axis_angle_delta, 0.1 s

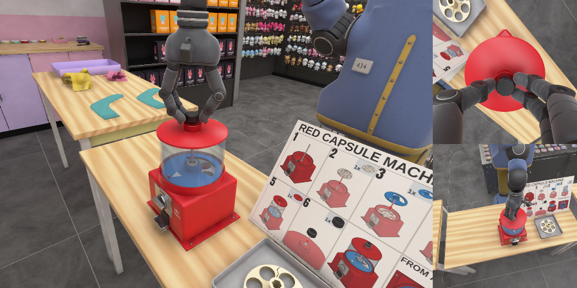R 780 -81 1038, 0 0 -100, 76 -65 0, 27, tips 0 -27 177, 15 23 178, -15 22 179. Camera 1028 379 1243, -50 -72 -48, -84 55 4

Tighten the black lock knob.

position: 0.0 -0.1 0.0; rotation: 0.60 0.66 0.45 0.1; gripper: 2.5; thumb: 0.0 -0.1 0.0; index: 0.0 -0.4 0.1; middle: 0.0 -0.1 0.0
